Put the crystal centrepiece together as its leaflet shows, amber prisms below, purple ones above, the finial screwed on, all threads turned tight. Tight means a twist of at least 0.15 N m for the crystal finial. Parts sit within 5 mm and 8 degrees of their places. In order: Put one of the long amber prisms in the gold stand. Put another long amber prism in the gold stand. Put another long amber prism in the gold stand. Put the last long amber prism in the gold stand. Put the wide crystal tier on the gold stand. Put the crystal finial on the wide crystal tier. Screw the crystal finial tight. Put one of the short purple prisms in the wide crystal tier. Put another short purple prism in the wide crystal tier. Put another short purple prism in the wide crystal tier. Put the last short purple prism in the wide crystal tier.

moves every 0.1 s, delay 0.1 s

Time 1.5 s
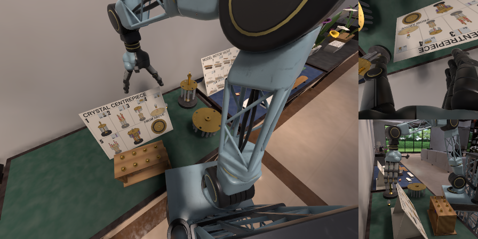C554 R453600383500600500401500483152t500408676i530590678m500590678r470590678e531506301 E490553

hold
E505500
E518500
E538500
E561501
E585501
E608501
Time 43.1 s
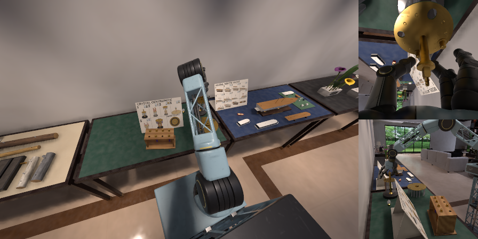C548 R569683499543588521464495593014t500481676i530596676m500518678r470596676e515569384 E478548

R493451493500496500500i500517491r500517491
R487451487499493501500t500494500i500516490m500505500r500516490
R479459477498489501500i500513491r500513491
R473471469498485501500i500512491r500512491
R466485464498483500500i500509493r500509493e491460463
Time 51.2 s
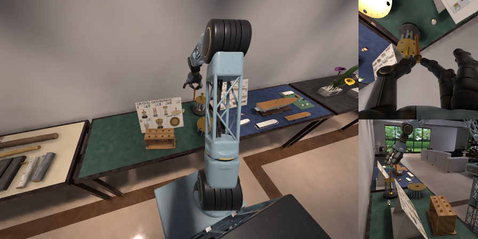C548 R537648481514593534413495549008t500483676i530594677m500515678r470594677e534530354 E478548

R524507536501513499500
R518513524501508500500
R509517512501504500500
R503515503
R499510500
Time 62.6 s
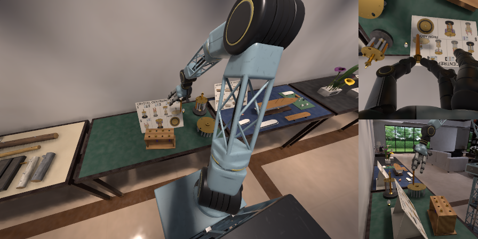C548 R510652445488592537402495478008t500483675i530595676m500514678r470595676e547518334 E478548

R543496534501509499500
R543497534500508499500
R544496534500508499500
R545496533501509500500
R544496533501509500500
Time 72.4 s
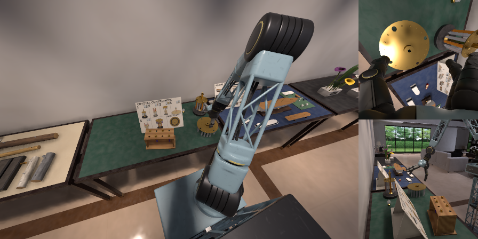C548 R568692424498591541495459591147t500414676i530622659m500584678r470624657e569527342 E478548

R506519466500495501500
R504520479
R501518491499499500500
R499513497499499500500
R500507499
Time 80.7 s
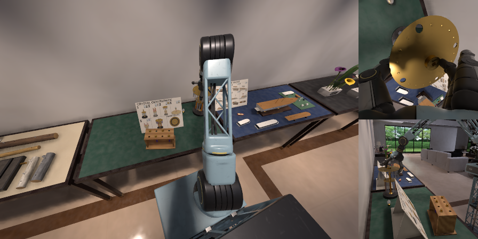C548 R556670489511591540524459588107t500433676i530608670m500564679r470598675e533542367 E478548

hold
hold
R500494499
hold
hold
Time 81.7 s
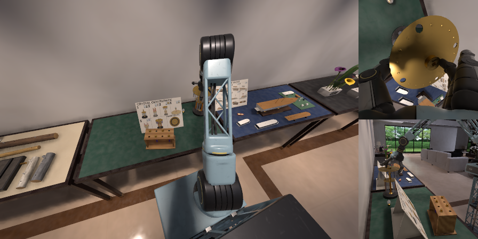C548 R556670489511591540524458588107t500433676i530608670m500564679r470598675e533542367 E478548

R499496498
R500498497502501500500
R499500496
R499500497
R499500498
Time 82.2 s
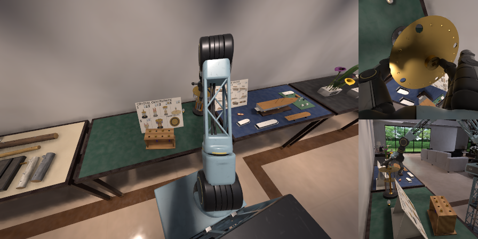C548 R556671488512591541525458587107t500433676i530608670m500564679r470598675e532542367 E478548

R500501498
R500501498
R500501499
R500501499
R500501498
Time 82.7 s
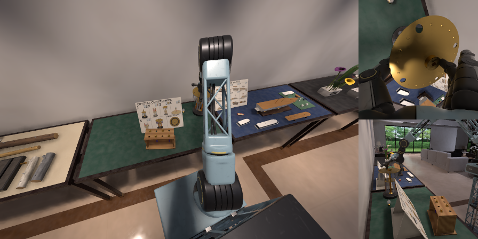C548 R556674489512591541525458587107t500433676i530608670m500564679r470598675e532544368 E478548

R499501498
R499501498
R499501499
R500501499
R499501499
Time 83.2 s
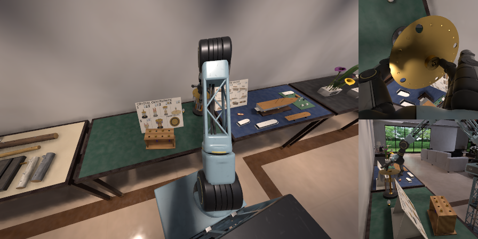C548 R556677488512591541525458587107t500433676i530608670m500564679r470598675e532545369 E478548

R499501498
R500501498
R500501499
R499501499
R499503499
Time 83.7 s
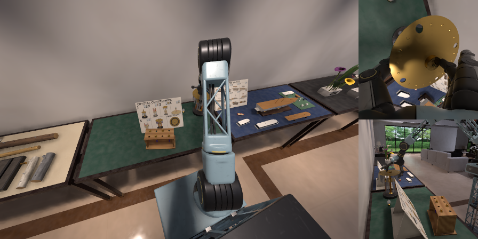C548 R556679489512590541525457587107t500434676i530608670m500564679r470598675e532546370 E478548

R500496499
hold
hold
hold
hold
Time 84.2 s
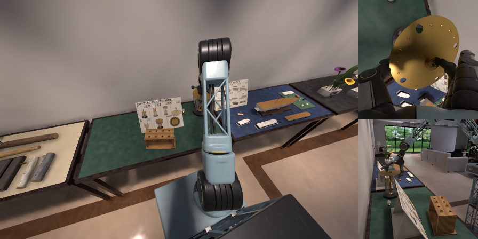C548 R556679488512591541525458587107t500434676i530608670m500564679r470598675e532546370 E478548

hold
R500496499
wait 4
R500500499500500500500t500517500m500475499
Rt500502500m500498500
R499499500500500499500t500499500m500501500
hold
Rt500499500
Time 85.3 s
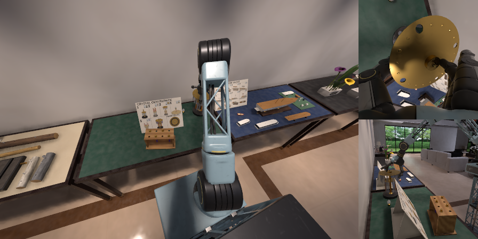C548 R556679489512591540525458587112t500431676i530608670m500566679r470598675e532546371 E478548

R500499499m500500501
R499493496t500496500m500504500
R498485492t500491500i500508494m500509500r500513492
R497475487t500487500i500507495m500513499r500519488
R496469485t500492500i500513490m500508499r500520487
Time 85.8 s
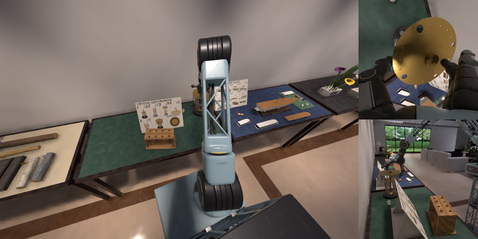C548 R555673486512591541525458587128t500423675i530611668m500575679r470608670e531542366 E478548

R497470488i500510492m500503499r500514489
R498475493i500509492r500508493
R499483498i500506495r500504496
R499490499t500501500r500503497
Rr500506495
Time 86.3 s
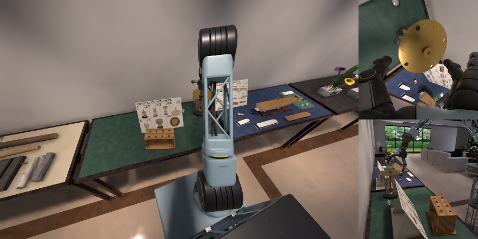C548 R554662482512591541525458587134t500420675i530624658m500577678r470619662e530535359 E478548

R500499500
Rr500504497
Rr500503497
hold
hold
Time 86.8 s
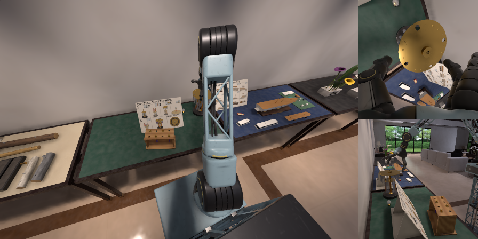C548 R554661482512591540525458587134t500420676i530625657m500577678r470623658e530535359 E478548

R493499503498499501500t500504500m500497500
R485498506495497501500t500507500m500493500
R474497511492495501500t500510500m500490500
R465496515489493502500t500510500m500489500
R457495519487492502500t500508500m500489500
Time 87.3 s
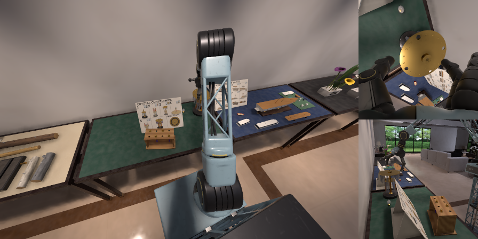C548 R544660486508595531519468593116t500429676i530624657m500568678r470624657e529539364 E478548

R453496521486492502500t500506500m500489500
R453499521485491502500t500506500m500489500
R456504519486491503500t500507500m500488500
R463516517488493503500t500508500m500488500
R469529513490495502500t500509500m500488500
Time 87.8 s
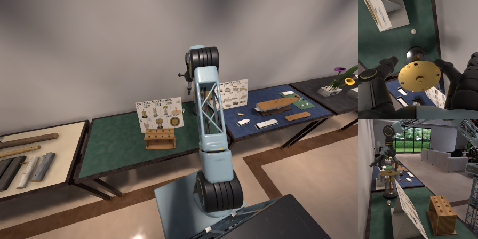C548 R520662496501600506505494600090t500438676i530624657m500551678r470624657e524560380 E478548

R480539509494497501500t500509500m500489500
R490543505497498501500t500509500m500495500
R498543501t500509500m500496500
R500544500t500509500
R500544500t500510500
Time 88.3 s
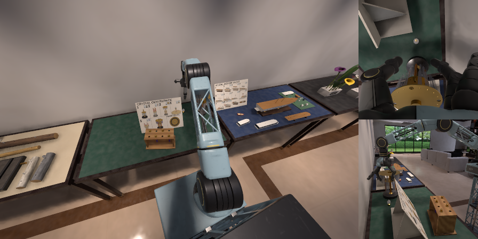C548 R514684498500600500502500600068t500450676i530624657m500541678r470624657e522577389 E478548

R500544499t500505500i500499501m500490499r500499501
R501543499t500501500i500500499m500499500r500501500
R500543499t500502500
R499542499t500503500i500501499
R498538497i500503497
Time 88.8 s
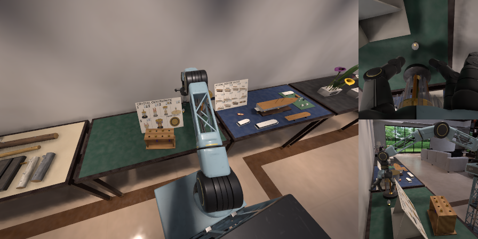C548 R514705498500600499502501600060t500455676i530621660m500538678r470625657e521586393 E478548

R498531496i500503497
R498523495i500504496
R499515496
R499509498
hold
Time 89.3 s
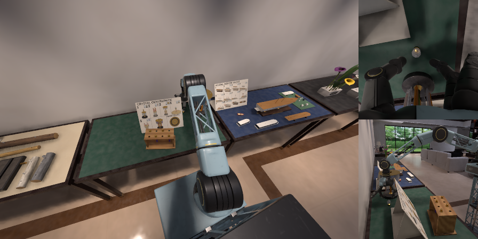C548 R513719496500600500502500600059t500457676i530621660m500539678r470624658e521593395 E478548

hold
hold
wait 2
R498504498t500503500i500504497m500497500
R497509496t500507500m500493500
R497515495t500510500m500490500
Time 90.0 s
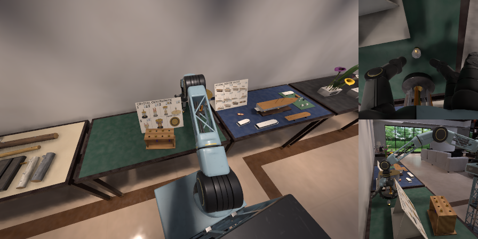C548 R513720495500600500502500600056t500459676i530623659m500538678r470624658e520594395 E478548

R498518497t500512500m500489500
R499518498t500512500m500489500
R499515500t500512500m500488500
R500510500t500502500m500499500
R500506500t500502499i500498502m500496498r500499501
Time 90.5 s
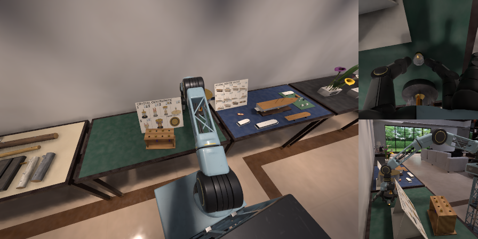C548 R512728494500600500502500600028t500473676i530625657m500524678r470624658e520598396 E478548

R500503499t500504498i500494505m500490496r500496504
Rt500508497i500493506m500486495r500492507
Ri500493506r500491507
Rt500509497i500492506m500487496r500492506
Ri500492506r500492506
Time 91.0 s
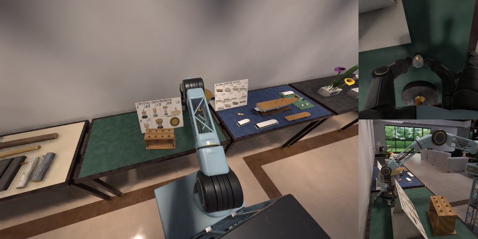C548 R512730494500600500502500600025t500474675i530618663m500522677r470616665e519599397 E478548

Ri500492506r500492505
Ri500492505r500492505
hold
Ri500497502r500494503
Ri500496502r500494503
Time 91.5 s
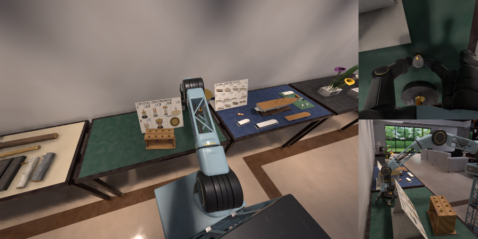C548 R512730494500600500502500600025t500474675i530605671m500522677r470605671e519599397 E478548

hold
Ri500498501r500495503
Ri500497501r500495502
hold
R501499500
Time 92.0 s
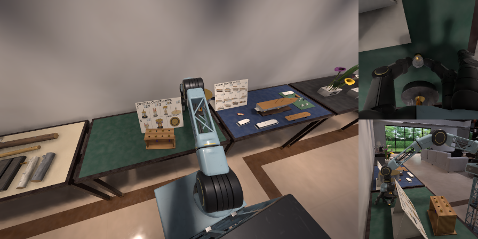C548 R512730494500600500502500600025t500474675i530600674m500522677r470596676e519599397 E478548

R501492501i500496502r500498500
R502483503i500495502
R502470505
R503460507
R503451507
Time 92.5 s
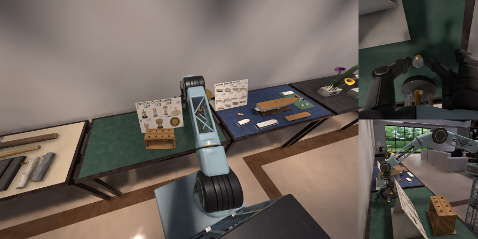C548 R513718496500600500502500600025t500474675i530595676m500522677r470594676e520593395 E478548

R503447505
R502445503
R501445501
R500445500
R499445500
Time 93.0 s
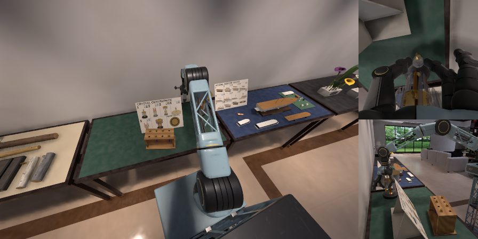C548 R514690498500600501502499600025t500474675i530595676m500522677r470594676e521578390 E478548

R500445500
R501445501500498500500
R505446501500491500500
R509451500499482500500
R514465500499472500500
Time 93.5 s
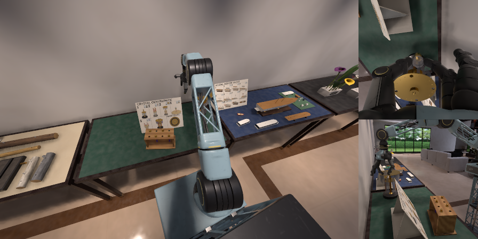C548 R516661498500600501488499599025t500474675i530595676m500522677r470594676e524567385 E478548

R518479500500466500500
R520489500500463500500
R520492500500463500500
R519494500499463500500
R519494500499463500500
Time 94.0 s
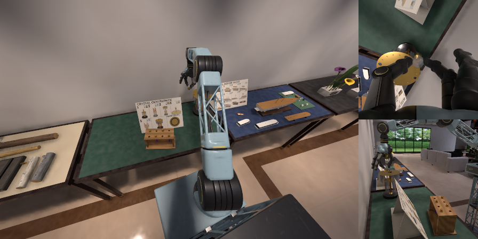C548 R526654498500600500429500571025t500474675i530595676m500522677r470594676e533565384 E478548

R520495500500463501500
R520495500500463501500
R520496499500463500500
R519496500500463500500
R519497500500463500500
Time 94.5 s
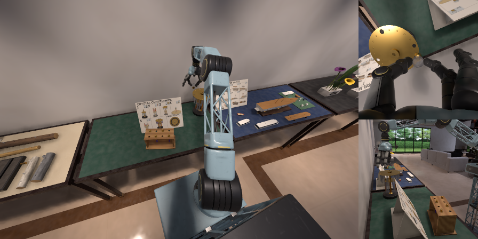C548 R535652497500600500401500516025t500474675i530595676m500522677r470594676e541565384 E478548

R520498500500463500500
R519499499500463500500
R519499499501463500500
R520499500501463500500
R519499500500463500500
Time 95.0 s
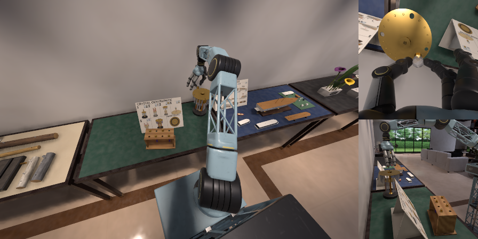C548 R547651498500600500418500443025t500474675i530595676m500522677r470594676e552566383 E478548

R519500500500463500500
R519501500500464500500
R519502499500465500500
R517505499500468500500
R511512500500477501500
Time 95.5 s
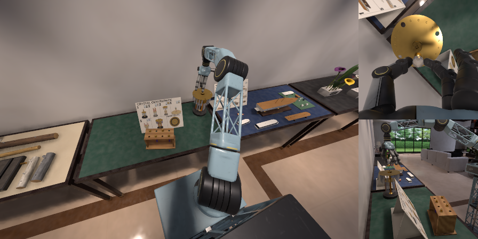C548 R556653497501600500470500405025t500474675i530595676m500522677r470594676e561568383 E478548

R506517500500488500500
R502516500500496500500
R500510500
R500504499
hold
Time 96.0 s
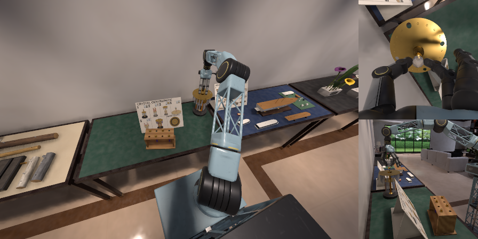C548 R558660497500600499481499402025t500474675i530595676m500522677r470594676e563571384 E478548

hold
R500499500500499500500
hold
hold
hold
R500501499
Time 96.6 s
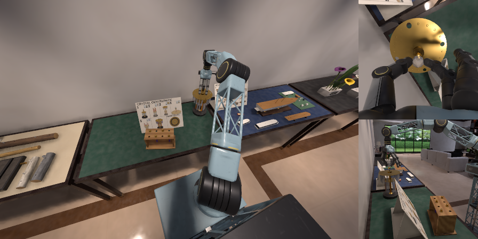C548 R558660497500600499481499402025t500474675i530595676m500522677r470594676e563571384 E478548

R501503499
R501504499
R501505499
R500505499
R500505500
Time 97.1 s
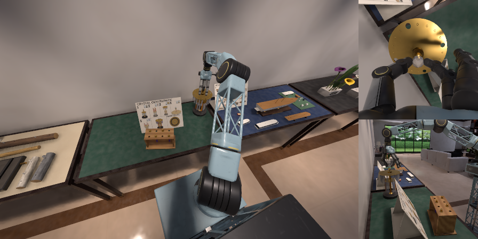C548 R559662497500600499481499402025t500474675i530595676m500522677r470594676e563571384 E478548

R500504500
R500504500
R500504499
R500503499
R500499500
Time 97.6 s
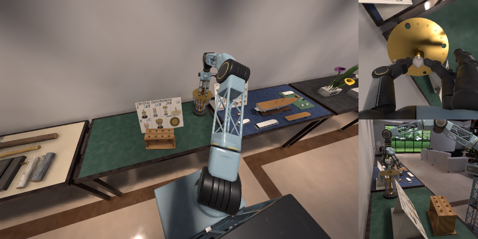C548 R559664497500600500481500402025t500475675i530595676m500522677r470594676e563572384 E478548

hold
hold
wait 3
R500500500500510500500
R500500500500521500500t500513496i500502499m500479492r500503500
R500500500500531500500t500517494m500473489r500502500
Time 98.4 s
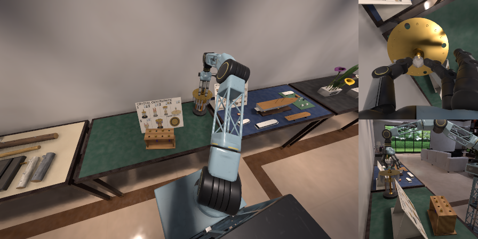C548 R558664497500600499476499403025t500475675i530595676m500522677r470594676e563572384 E478548

R500500500500539499500i500501500
R499500500500543499500t500517494i500499500m500472488r500498500
R500500501500544500500
R500500501500544500500r500499500
R500500501499544499500
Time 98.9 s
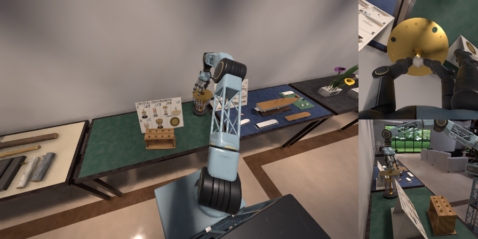C548 R558664497500600500414500448023t500475675i530595676m500522677r470594676e557570385 E478548

R500500501499545499500
R500500501500545500500
R501500501500545500500
R501500501500545499500
R501501502500545499500
